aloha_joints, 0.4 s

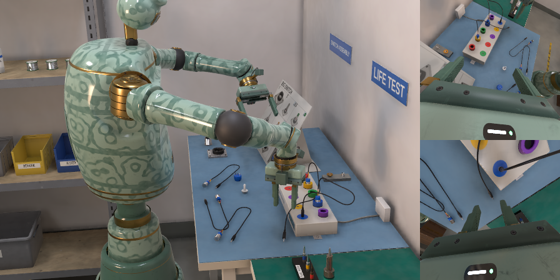R joints 87 38 -108 92 106 -83 18, 481 -214 116, -1 -3 -100, 88 -47 0, 44. L joints 63 68 -68 101 136 -61 -44, 479 237 249, 20 -75 -63, -97 -26 0, 110. Torso joints 379. Base. Camera 182 -1699 898, 5 93 -35, 100 -7 -4
[1.103, 1.182, -1.181, 1.769, 2.371, -1.059, -0.764, 1.00, 1.526, 0.664, -1.878, 1.606, 1.850, -1.445, 0.321, 0.40, 0.379, 0.000, 0.000, 0.000]

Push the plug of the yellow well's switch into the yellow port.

[1.103, 1.182, -1.181, 1.770, 2.372, -1.058, -0.764, 1.00, 1.430, 0.541, -1.923, 1.457, 1.781, -1.488, 0.159, 0.40, 0.379, 0.000, 0.000, 0.000]
